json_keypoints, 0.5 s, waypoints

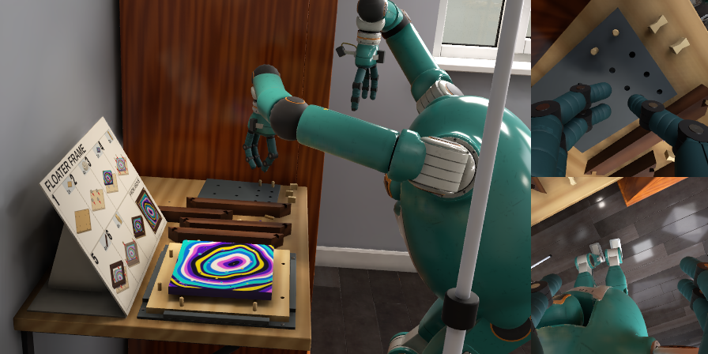R 281 -177 283, 0 0 -100, -17 -99 0, 113, tips 0 -65 145, 12 64 147, -12 65 146. L 525 -95 96, 1 -1 -100, -84 55 -2, 15, tips 0 17 146, 12 -16 146, -12 -15 147. Base. Camera 123 1587 736, 21 -91 -36, -97 -24 5
{"right": {"points": [280.9, -176.7, 403.4, 292.5, -111.8, 283.2, 269.9, -242.5, 283.6], "thumb": [0.0, -65.1, 145.3], "index": [11.5, 64.4, 146.8], "middle": [-11.5, 64.9, 146.3]}, "left": {"points": [523.7, -94.2, 216.4, 510.6, -85.5, 96.1, 539.9, -104.8, 96.7], "thumb": [0.0, 16.7, 145.8], "index": [11.5, -15.6, 146.5], "middle": [-11.5, -15.4, 146.7]}, "base": [0.0, 0.0, 0.000]}

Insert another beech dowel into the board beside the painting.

{"right": {"points": [280.7, -176.7, 403.3, 292.2, -111.7, 283.2, 269.7, -242.2, 283.4], "thumb": [0.0, -65.3, 145.3], "index": [11.5, 63.9, 146.5], "middle": [-11.5, 64.9, 146.2]}, "left": {"points": [539.1, -140.3, 177.3, 525.5, -130.1, 57.2, 553.5, -151.1, 57.3], "thumb": [0.0, 16.9, 145.2], "index": [11.5, -15.1, 146.4], "middle": [-11.5, -14.8, 146.8]}, "base": [-0.1, 0.0, 0.000]}
